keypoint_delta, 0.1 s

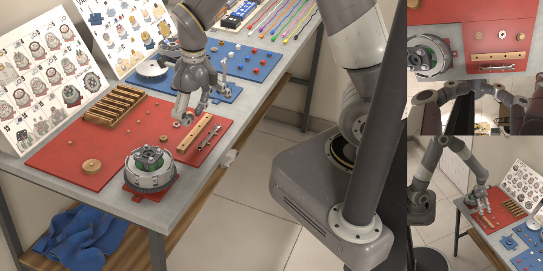R -20 722 1005, 0 100 0, 54 0 84, 16, tips 0 -21 158, 30 125 157, 0 19 160, -30 124 157. Base. Camera 862, 0 61 79, 100 -1 0

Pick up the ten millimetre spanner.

R500519500497501496502500504t500500500i500500500m500500500r500500500 B500500500
